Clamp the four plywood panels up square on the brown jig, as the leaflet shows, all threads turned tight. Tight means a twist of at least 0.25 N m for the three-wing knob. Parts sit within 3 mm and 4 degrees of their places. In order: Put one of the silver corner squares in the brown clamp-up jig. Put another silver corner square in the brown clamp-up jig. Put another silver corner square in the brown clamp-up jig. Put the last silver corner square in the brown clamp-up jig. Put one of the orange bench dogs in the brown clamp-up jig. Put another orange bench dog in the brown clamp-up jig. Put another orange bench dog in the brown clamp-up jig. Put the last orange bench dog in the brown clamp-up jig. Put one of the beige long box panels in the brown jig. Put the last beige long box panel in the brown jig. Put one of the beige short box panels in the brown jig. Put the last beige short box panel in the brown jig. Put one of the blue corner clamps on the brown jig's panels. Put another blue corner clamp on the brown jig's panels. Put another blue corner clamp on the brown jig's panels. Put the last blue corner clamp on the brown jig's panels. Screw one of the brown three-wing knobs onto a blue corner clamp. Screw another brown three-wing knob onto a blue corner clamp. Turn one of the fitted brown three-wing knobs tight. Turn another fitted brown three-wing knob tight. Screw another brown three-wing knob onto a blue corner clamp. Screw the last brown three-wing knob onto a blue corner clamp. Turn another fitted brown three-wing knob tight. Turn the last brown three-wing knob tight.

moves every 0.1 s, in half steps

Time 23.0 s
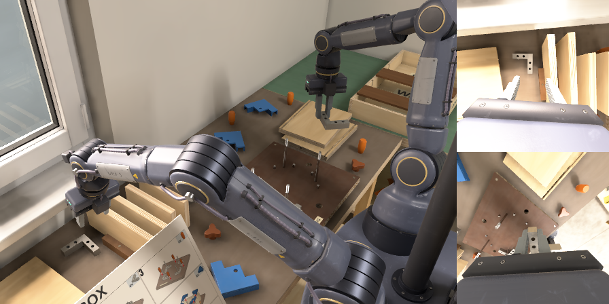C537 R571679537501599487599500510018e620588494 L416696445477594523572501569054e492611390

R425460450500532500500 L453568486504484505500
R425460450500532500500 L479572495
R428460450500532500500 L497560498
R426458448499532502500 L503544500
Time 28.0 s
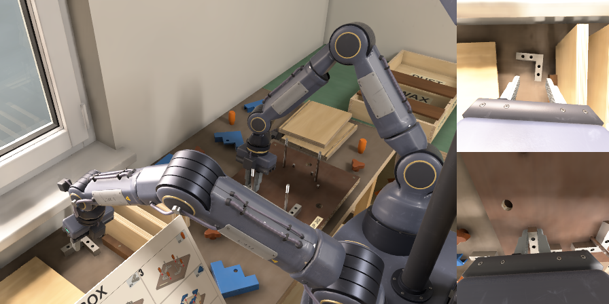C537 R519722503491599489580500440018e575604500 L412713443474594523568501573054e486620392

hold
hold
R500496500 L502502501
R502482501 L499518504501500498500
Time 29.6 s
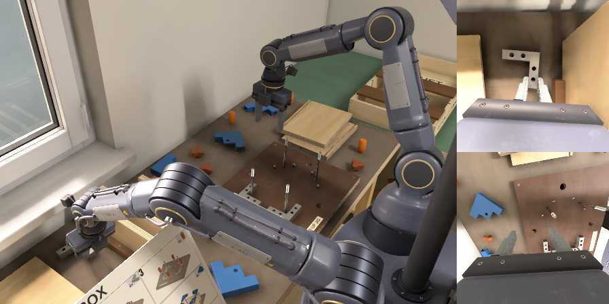C537 R533685537498600498576500435073e594594499 L411727445475594524568500573017e481629395

R520466547505502496500 L503494500
R515476533 L501476498
R512484521501500498500 L501452498
R506492509501500498500 L502426501
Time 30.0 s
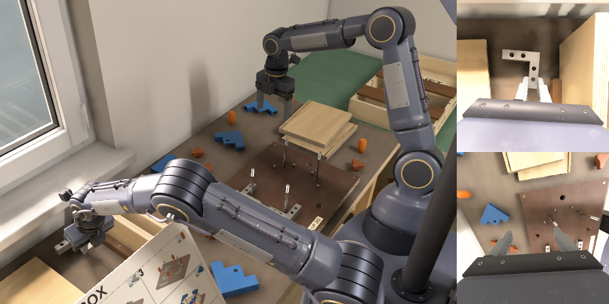C537 R535681544500600500576500435087e595594500 L411722445475594524568500573017e482626394

R502498501 L503410502
L504402501
L512406504500502500500
L534418515500506500500
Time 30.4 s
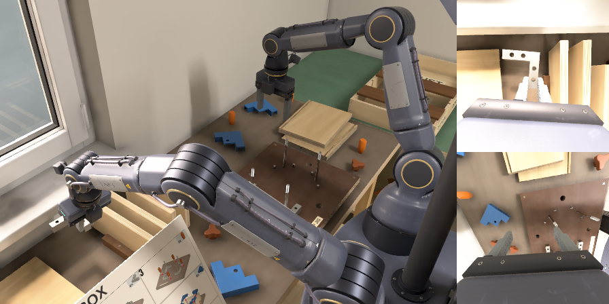C537 R535681544500600500576500435087e595595500 L412702446475594524569500573017e488617392

L557434527500510500500
L574448534500512500500
L582460538500514500500
L585464540500516500500
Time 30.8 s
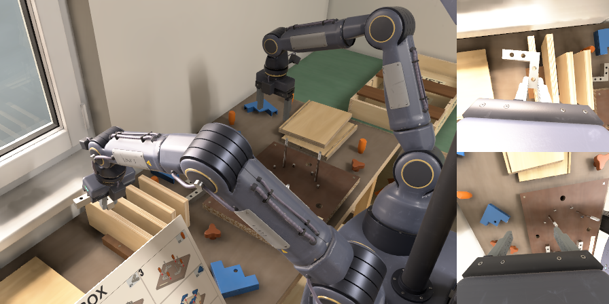C537 R535681544500600500576500435087e595595500 L429689454478594526576500565017e497606391

L583466539500516500500
L585464540500516500500
L584464537500516500500
L583464536500514500500
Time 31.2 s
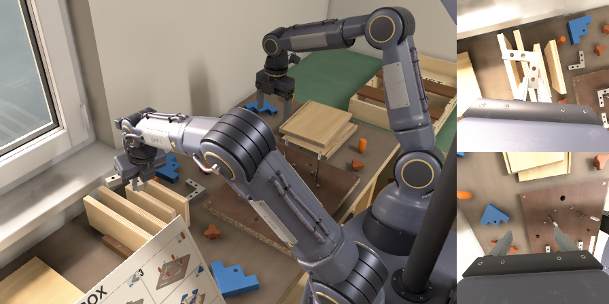C537 R535681544500600500576500435087e595595500 L447682463481594529583500555017e505599390

L583464539500514500500
L583464539500516500500
L585464540501516498500
L584464537501514498500
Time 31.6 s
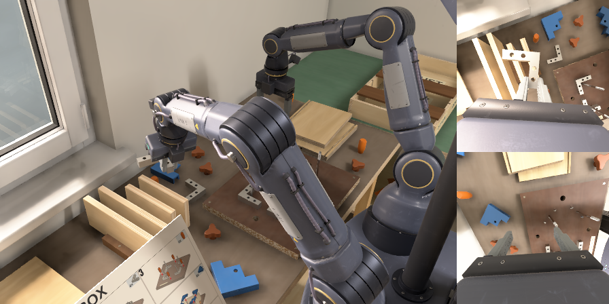C537 R535681544500600500576500435087e595595500 L466674472485594531589500546017e512594390

L582464538500514500500
L583464539500516500500
L584464537500516500500
L584466537500516500500
